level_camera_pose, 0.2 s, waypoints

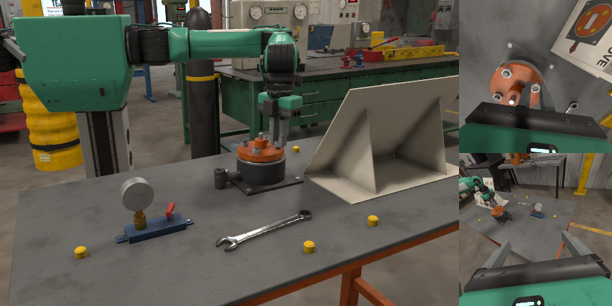R -543 90 902, 75 53 -40, -50 4 -87, 110. L 121 314 938, -1 100 -1, 67 0 -74, 18. Base. Camera 426, -1 35 94, 100 2 0
R364523476575553460450504413110 L530578485499600499567500426018 B500500500

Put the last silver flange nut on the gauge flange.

L530579485500600499523499403013
